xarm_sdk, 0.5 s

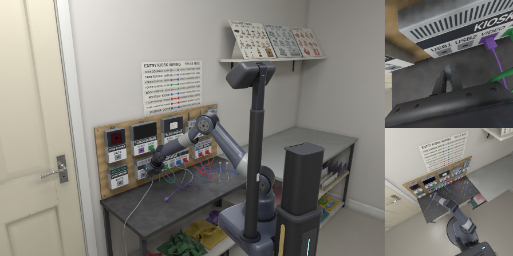R 631 349 100, 55 15 -82, 26 -97 0, 15. Base. Camera -828 842 820, 85 -46 -27, -48 -88 0
arm.set_servo_cartesian([631.4, 349.0, 100.4, -179.9, -35.0, 15.0])
arm.set_gripper_position(114)
base.move(0.0, 0.0, 0.0)

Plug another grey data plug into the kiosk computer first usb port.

arm.set_servo_cartesian([653.0, 355.3, 94.7, -179.4, -35.0, 14.8])
arm.set_gripper_position(0)
base.move(0.1, 0.1, 0.0)
